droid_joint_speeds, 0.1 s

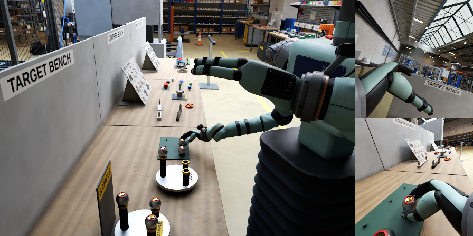R joints -25 13 12 98 -30 -42 149, 288 -517 36, 79 -13 -60, -17 -99 0, 35, tips 12 13 105, 21 60 106, 5 61 106. L joints 28 65 1 110 114 -39 53, 482 240 569, 19 -95 -23, -92 -10 -38, 81, tips 13 10 103, 18 -89 104, 3 -89 105. Torso joints 457. Base. Camera 677 619 672, -28 -88 -39, -96 29 2

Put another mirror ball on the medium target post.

[0.00, 0.00, 0.00, 0.00, 0.00, 0.00, 0.00, 0.77, 0.009, 0.059, 0.000, -0.008, -0.012, 0.002, 0.000, -0.017, 0.001, 0.00, 0.00, 0.00, 0.00, 0.00, 0.00, 0.00, 0.00, 0.000, 0.000, 0.000, 0.000, 0.000, 0.000, 0.000, 0.000, 0.000, 0.000, 0.000, 0.000, 0.00]
